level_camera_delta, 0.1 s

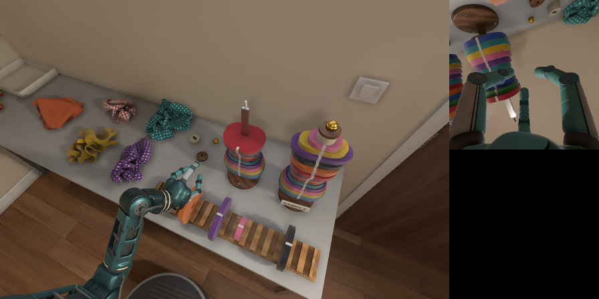R -146 668 379, 37 35 86, -52 -70 50, 43, tips 0 -29 153, 26 15 152, -26 15 152. Base. Camera 1692, -5 82 57, 100 6 0

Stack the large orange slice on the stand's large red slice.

R482518485486490491501t500500500i500500500m500500500
